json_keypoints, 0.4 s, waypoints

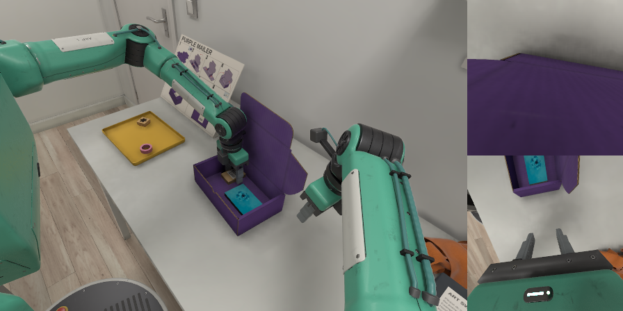R 620 -226 200, -3 27 -96, 99 10 0, 46. L 612 101 22, 8 1 -100, 10 -100 0, 56. Base. Camera 294 -460 660, 37 66 -65, 88 -47 2
{"right": {"points": [623.4, -258.2, 315.4, 586.9, -229.4, 199.9, 652.6, -222.5, 199.8]}, "left": {"points": [602.4, 100.6, 141.5, 616.0, 63.6, 22.0, 608.7, 139.3, 21.9]}, "base": [0.0, 0.0, 0.000]}

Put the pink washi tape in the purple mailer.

{"right": {"points": [623.4, -258.2, 315.5, 586.8, -229.5, 200.0, 652.6, -222.6, 199.8]}, "left": {"points": [601.1, 106.6, 227.5, 614.7, 69.5, 108.0, 607.4, 145.3, 107.9]}, "base": [0.1, 0.0, 0.000]}
